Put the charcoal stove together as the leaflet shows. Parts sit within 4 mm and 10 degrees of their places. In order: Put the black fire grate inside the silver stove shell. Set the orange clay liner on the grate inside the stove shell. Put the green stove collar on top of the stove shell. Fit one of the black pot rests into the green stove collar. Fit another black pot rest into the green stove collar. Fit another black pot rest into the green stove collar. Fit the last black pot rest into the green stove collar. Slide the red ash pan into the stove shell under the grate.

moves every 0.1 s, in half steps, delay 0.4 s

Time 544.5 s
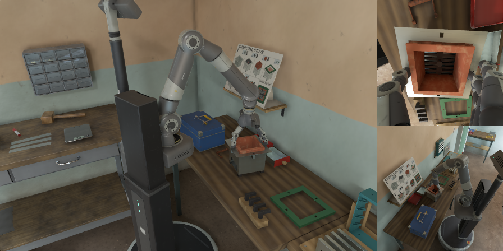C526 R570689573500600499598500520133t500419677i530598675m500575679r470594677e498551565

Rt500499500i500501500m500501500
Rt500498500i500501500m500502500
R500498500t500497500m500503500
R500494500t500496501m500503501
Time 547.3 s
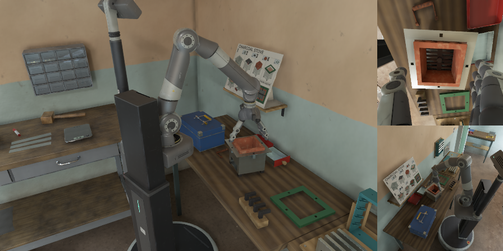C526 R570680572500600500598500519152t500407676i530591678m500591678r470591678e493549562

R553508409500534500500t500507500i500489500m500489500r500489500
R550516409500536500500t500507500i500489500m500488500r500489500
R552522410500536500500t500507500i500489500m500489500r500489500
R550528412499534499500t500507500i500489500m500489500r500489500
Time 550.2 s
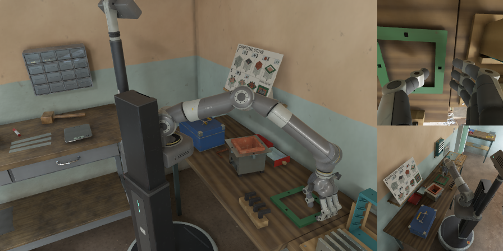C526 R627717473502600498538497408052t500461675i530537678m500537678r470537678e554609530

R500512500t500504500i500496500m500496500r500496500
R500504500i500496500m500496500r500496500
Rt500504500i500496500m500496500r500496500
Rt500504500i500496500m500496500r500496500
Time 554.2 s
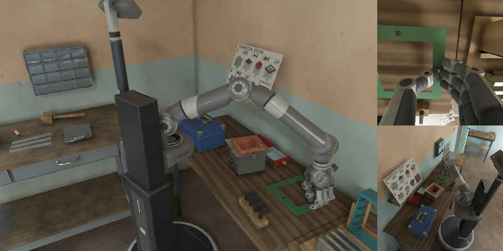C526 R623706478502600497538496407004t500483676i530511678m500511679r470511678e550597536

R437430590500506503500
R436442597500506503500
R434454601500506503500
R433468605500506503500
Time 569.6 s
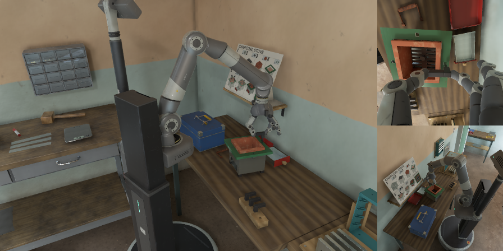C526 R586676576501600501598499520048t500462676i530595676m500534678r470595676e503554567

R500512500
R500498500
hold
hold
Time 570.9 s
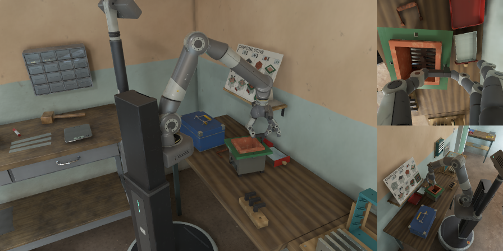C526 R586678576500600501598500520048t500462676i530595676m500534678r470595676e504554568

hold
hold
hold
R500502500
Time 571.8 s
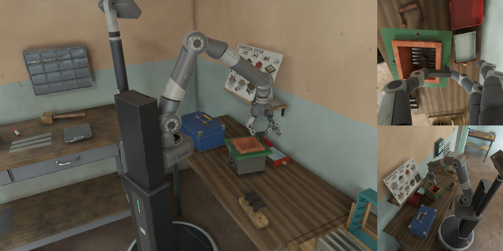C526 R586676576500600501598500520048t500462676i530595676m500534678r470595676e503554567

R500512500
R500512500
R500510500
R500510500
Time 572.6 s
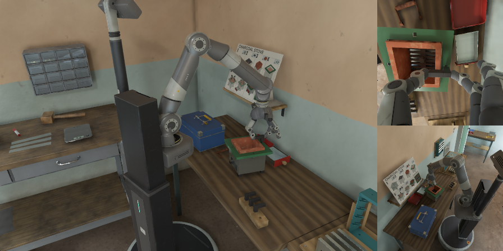C526 R586682576500600501598500520048t500462676i530595676m500534678r470595676e506555568

hold
hold
R499502499t500510498m500484496
Rt500503499m500495499
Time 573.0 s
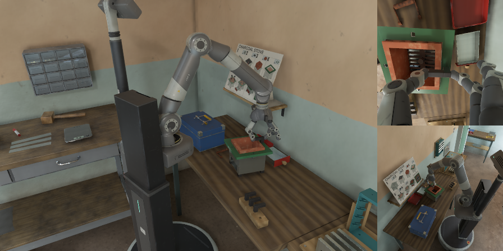C526 R586684576500600501598500520048t500462676i530595676m500534678r470595676e507556569

R500500500t500499500m500501500
R500494500t500498500m500502500
R500480500t500497500m500503500
R500464497t500499500m500500499
R496458484t500494500i500505497m500506500r500505497
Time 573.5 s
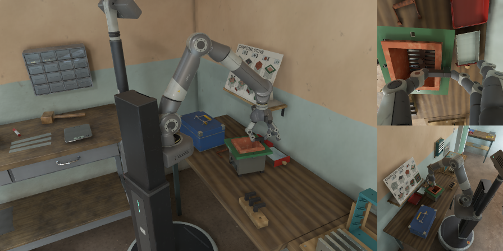C526 R586684576500600501598499520049t500462676i530595676m500534678r470595676e507556569

R491462463500498500500t500495500i500516491m500506500r500517491
R484484431500496503500i500520488r500523486
R474506401i500518489m500503500
R467524389500496503500i500512492r500513490
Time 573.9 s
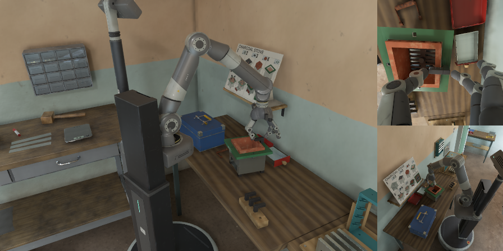C526 R586680576500600501598499520054t500459676i530595676m500537678r470595676e505555568

R461532386497494503500i500509493r500509493
R461538386497496503500i500508494
R461542386499496504500r500504497
R461544386499494504500
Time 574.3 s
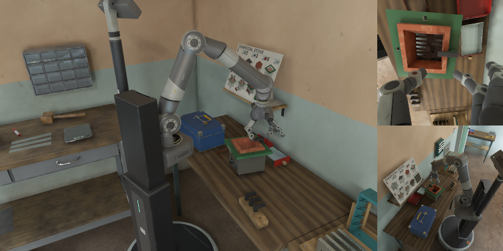C526 R583676562500600501598500522064t500455676i530613666m500542678r470615665e501552562

R461544386497494503500
R461544389
R461546391499496501500r500502498
R465548401499494501500
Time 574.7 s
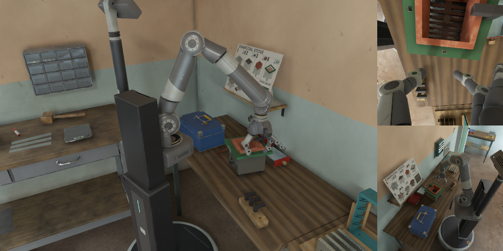C526 R574685537497600500597503526065t500455676i530624658m500543678r470624658e502552555

R472548420497496503500
R483544449
R493534476
R497518492
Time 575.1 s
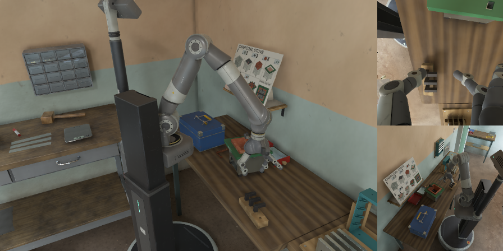C526 R565695512496600500595504530065t500455676i530624657m500543678r470623658e509555547

hold
hold
hold
hold
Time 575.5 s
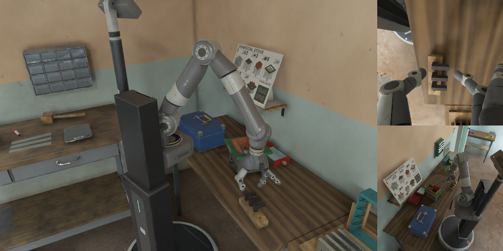C526 R561704499494600499595506531065t500455676i530624657m500543678r470623659e516560541

R501512501506500500500
R503524500508500500500
R503530497507500501500
R500530500t500504500m500496500r500502498
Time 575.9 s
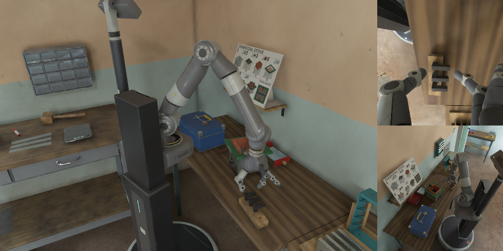C526 R561705499494600498595506531065t500455676i530624657m500543678r470623659e516560541

R499526501501500499500t500502500m500499500
R500520500t500507499i500499501m500490499r500500499
R499512499t500503500i500500499m500497500r500502498
Rt500505500m500496500r500503497
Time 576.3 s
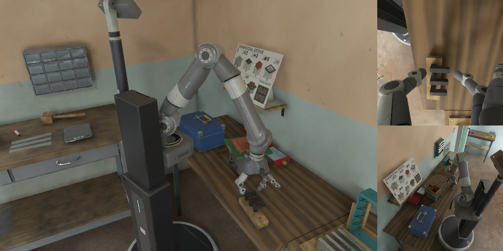C526 R561709499494600503595505532065t500455676i530624657m500543678r470623659e519562537

Rt500504501i500501499m500496501
Rt500504500
R500500500m500495499
Rt500513497i500500499m500480494r500501499
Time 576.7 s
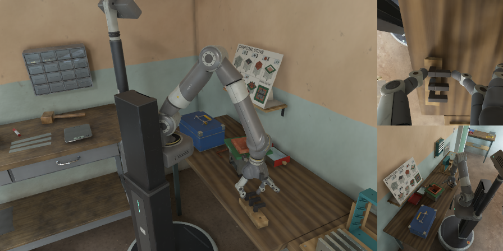C526 R561714499494600503595504532054t500459675i530624658m500537677r470620661e522565535

Rt500522494i500495504m500468489r500497503
R500498500i500492506m500469489r500493505
R500488500t500522494i500493505m500470490r500492506
R500474500t500520495i500495503m500472491r500493505
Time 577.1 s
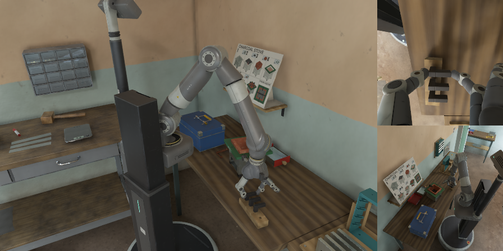C526 R561714499494600503595504532051t500461676i530622659m500535678r470621661e522565535

R500458500t500518495i500499501m500474492r500492505
R501446504t500517496m500475493r500492505
R499430527t500516496i500503498m500476493r500493504
R493418552500502500500m500477494r500493504
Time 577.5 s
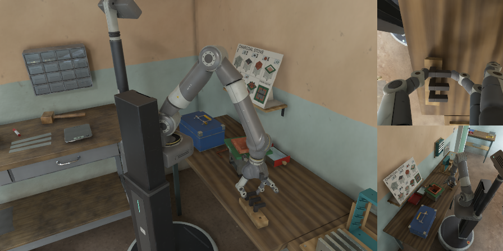C526 R561713499494600503595504532048t500463676i530610669m500534677r470614666e521564536

R488414578499504499500t500515496m500478494
R487416596499504499500i500501499r500495502
R484420605499504499500r500496502
R484424608499504499500m500478494r500497501
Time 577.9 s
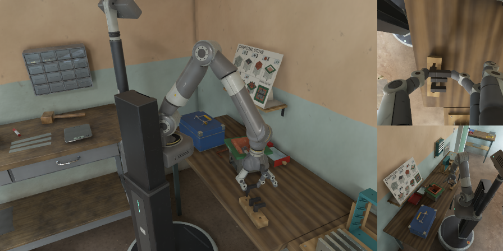C526 R561701501495600504595504532048t500463676i530608671m500534678r470605671e513558540

R484434613499504499500t500514497r500496502
R484444619499506499500
R487462625500506500500
R487482627500506500500
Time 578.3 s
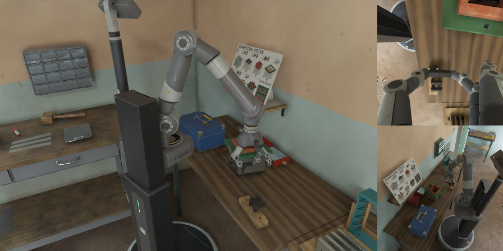C526 R558683521497600502596502529048t500463676i530604673m500534678r470599675e492548549

R490502619499506499500
R492514602500504497500
R495524568501504499500
R499528533503502500500
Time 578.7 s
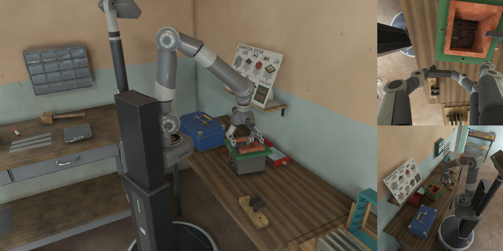C526 R555671547499600500597501524048t500463676i530603673m500534678r470595676e475545551

R500520511
hold
hold
hold
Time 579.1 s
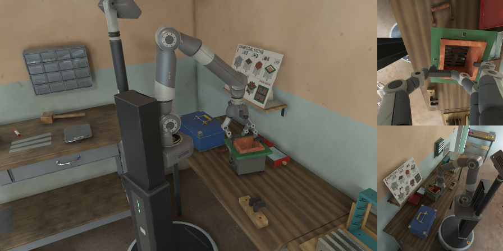C526 R553673568500600499598500521048t500463676i530603673m500534678r470595676e475545554

hold
R500500497501500499500m500479495
R500500497504500499500
R500500497504500499500
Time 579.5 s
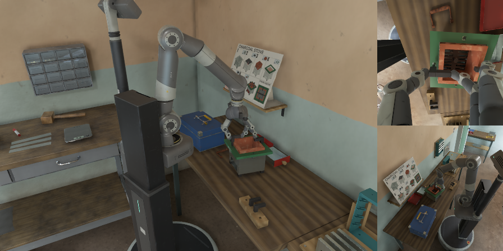C526 R553676570500600500598500521048t500463676i530603673m500534678r470595677e477545554

R499502499504500499500
R499502499504500499500t500513497m500480494
R499502499504500499500m500481495
R500506497t500512497
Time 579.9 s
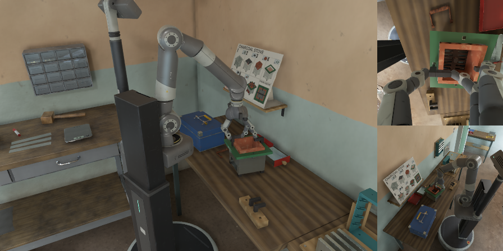C526 R553676570501600501598499521048t500463676i530603673m500534678r470595677e477545554

R500508497503500500500
R499510499
R500510500
R500510500
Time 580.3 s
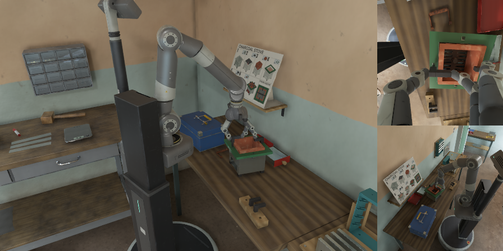C526 R553676569502600505598497521048t500463676i530603673m500534678r470595677e476545554

R500510500
R500510500
R500510500
R500510500
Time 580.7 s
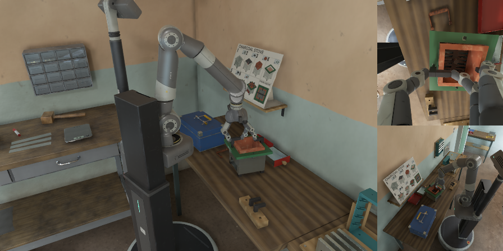C526 R553679569502600506598497521048t500463676i530603673m500534678r470595677e477545554

R499510499
R499510499
R500510500
R500508500
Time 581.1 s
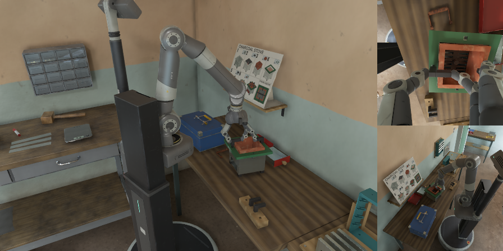C526 R553681569502600506598497521048t500463676i530603673m500534678r470595677e479546555

hold
hold
Rm500482495
R500500500t500506499i500502499m500491498
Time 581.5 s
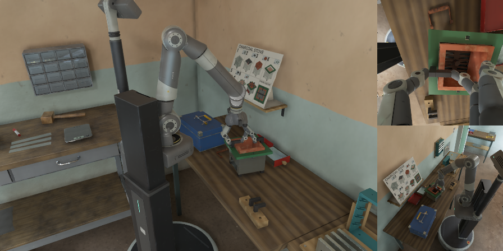C526 R553684569502600506598497521048t500463676i530603673m500534678r470595677e481546555

R500502500t500499500i500501500m500500501
R500500500t500498500m500501500
R500496500t500497500m500502500
R500480500t500496500i500499501m500503499
R500464497t500498500i500501499m500502500r500504498
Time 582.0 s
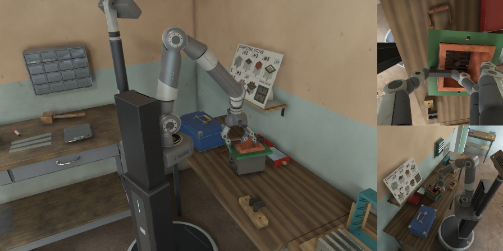C526 R553684569502600506598497521049t500463676i530603674m500535678r470595677e481546555

R501460484t500494500i500510493m500506500r500514492
R505466466499498501500i500512492r500521487
R511488435t500496500i500514490r500522486
R515512405497496503500i500512491r500516488
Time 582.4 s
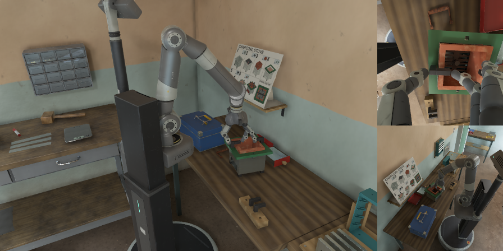C526 R553681569502600506598496521055t500459676i530603673m500538678r470595677e480546555

R516526387496496504500i500506495r500510492
R519532381496496504500i500508493
R519536381496494504500i500505496
R517538382494494503500i500505496r500502499
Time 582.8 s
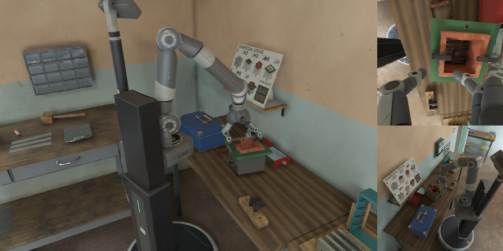C526 R554677558502600505598497522064t500455676i530616665m500543678r470617663e476545552

R517540382494496503500i500504496
R516542381496496501500i500502498
R516544381496496501500i500502498
R517546385494496503500i500504496
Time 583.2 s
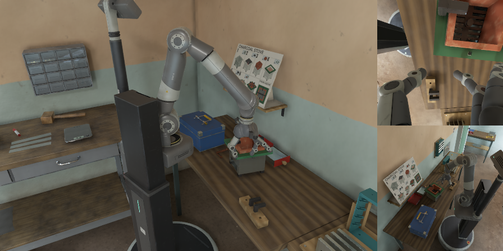C526 R558684532498600503597501526065t500455676i530622660m500543678r470623658e488547551

R515548399494496503500
R513548418
R508542449496498499500
R504534476
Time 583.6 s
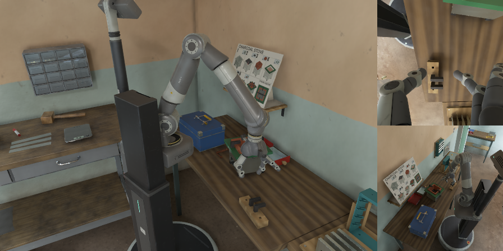C526 R562693506495600501596504529065t500455676i530622659m500543678r470625657e505553546

R503518494
hold
hold
hold
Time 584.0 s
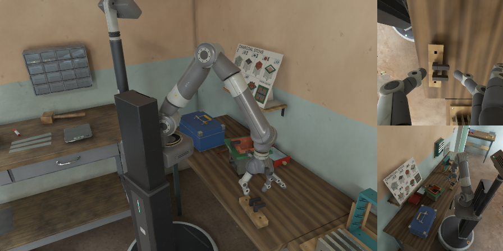C526 R564703490494600499595506531065t500455676i530622659m500543678r470625657e518561537

hold
hold
R499500501
hold
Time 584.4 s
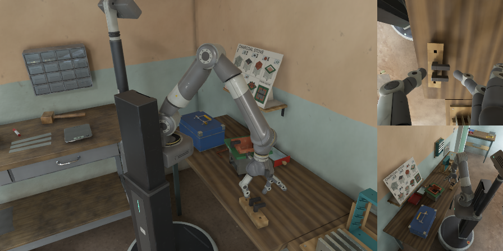C526 R564705490495600498595506531065t500455676i530622659m500543678r470625657e519562536

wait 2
R501514501
R501526501
R501532499
R500528500t500504500i500502498m500496500
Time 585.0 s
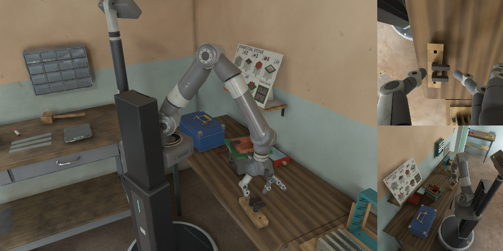C526 R564705490495600498595506531065t500455676i530622659m500543678r470625657e519562537

R500524500t500505500m500495500
R500518500500502500500m500495500
R499512499t500505500i500503497m500494500
R500504500t500505500m500494500
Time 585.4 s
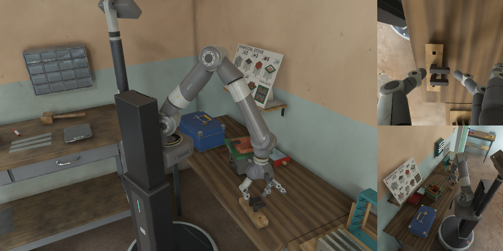C526 R564710490494600498595506531065t500455676i530622659m500543678r470625657e522565535

Rt500505500
Rt500504499m500493498
R500500500t500513497i500501499m500479494r500496503
Rt500522494i500497503m500467488r500493506
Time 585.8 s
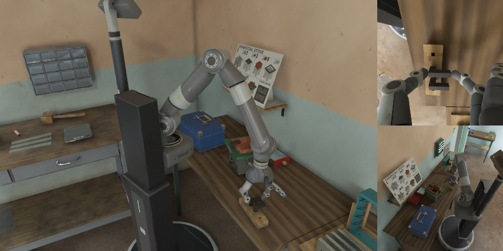C526 R564714490494600498595506530054t500460676i530621660m500537678r470625657e525567534

Rt500521494i500493505m500469489r500493506
R500496500i500492506m500471490r500492506
R500486500t500519495i500492505m500473491r500492506
R501474501t500517496i500492505m500475493r500492506
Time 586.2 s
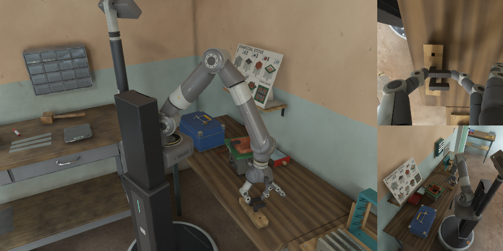C526 R564714490494600498595506530049t500462676i530620661m500534678r470622659e525567534

R501462501t500516496i500492505m500476493r500492505
R501452504500496500500i500492505m500477493r500492505
R503438523500484500500t500515496i500492504r500493504
R506430548500470500500t500515497m500478494r500493504
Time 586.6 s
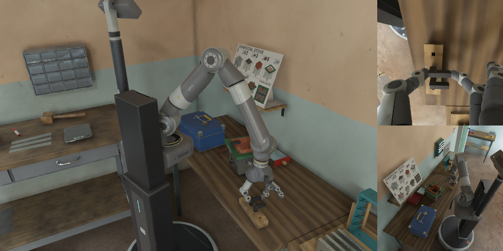C526 R564712490495600498595506530048t500462675i530610668m500533678r470613666e524566534

R511426578501452499500i500496502r500494503
R514430597503440500500i500495502r500495503
R512434605503432500500r500496502
R514438609504430499500t500514497m500479494r500496502
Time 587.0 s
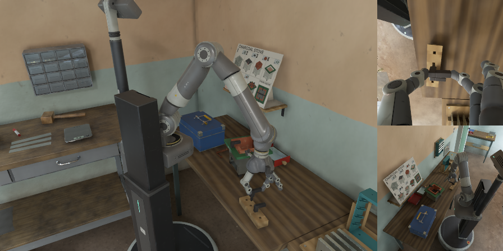C526 R565700494495600497592505538048t500462675i530601674m500534678r470604672e517561538

R514442612504428499500r500498501
R514448614503428500500t500513497m500480495r500498500
R515458619503428500500
R515468616504428501500
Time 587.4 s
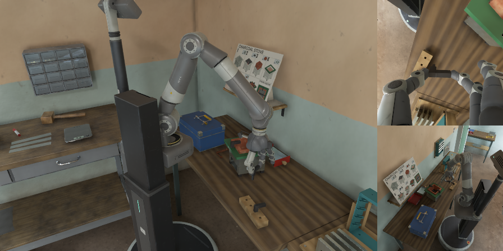C526 R568685515498600497565503576048t500462676i530595676m500534678r470598675e502552545

R514480603504436501500r500499500
R509492585504448501500
R506508554503466500500m500481495r500499501
R504520527501484499500
